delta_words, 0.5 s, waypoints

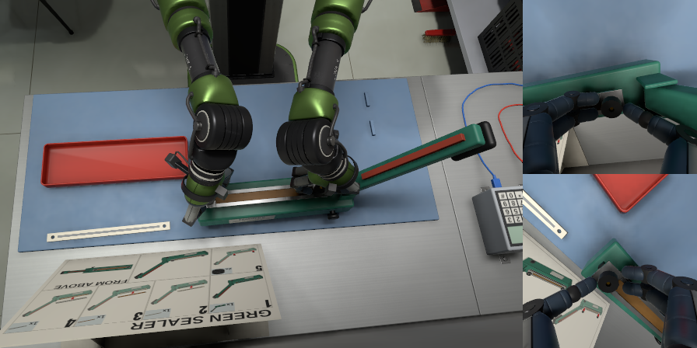R -57 806 214, 1 100 1, 50 -2 86, 31, tips 0 -25 129, 12 23 131, -12 23 131. L 174 806 239, -2 100 1, 98 2 -17, 29, tips 0 25 129, 12 -21 130, -12 -22 131. Base. Camera 1756, 6 95 32, 100 -6 0

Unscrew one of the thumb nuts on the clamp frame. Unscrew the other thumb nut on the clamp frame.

R up 1 near 2 cw 68 tipleft 1 close 1t500500500i500501500m500500499 L right 3 up 1 away 2 tipnear 1 cw 67 open 1t500499500i500499500m500499500 B500500500
